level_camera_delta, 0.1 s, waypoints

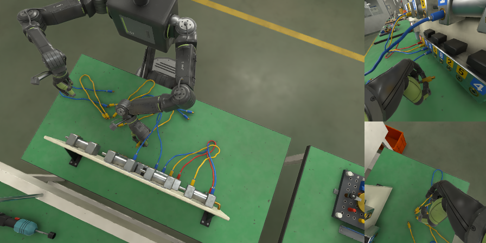R -514 1028 370, 35 79 -51, -75 56 35, 14, tips 17 26 106, 17 67 108, 7 43 74, -10 40 66, -22 39 59. L -218 1205 174, -15 89 -42, -85 10 51, 1, tips 18 -35 106, 19 -56 107, 7 -45 62, -10 -43 56, -22 -42 51. Base. Camera 2110, 0 97 24, 100 0 0

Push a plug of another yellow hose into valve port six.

R499501500500500499501i500500500m499500499r500501499l501500499 L557501474484485488499t503479487i505520486m500500500r500500500l500500500 B500500500
